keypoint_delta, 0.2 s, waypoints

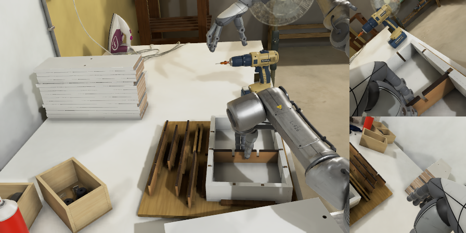R 158 407 1166, 0 100 0, -99 0 -15, 104, tips 9 -10 133, 25 112 135, 7 113 135, -11 113 131. L 162 615 811, -3 100 4, -18 3 -98, 3, tips 17 -40 135, 25 -59 136, 5 -59 135, -11 -57 132. Base. Camera 676, -4 51 86, 100 9 0

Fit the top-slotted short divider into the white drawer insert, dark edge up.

R500500500 L500499499501500505499501496t500500499i500500500m500499500r500499500 B500500500
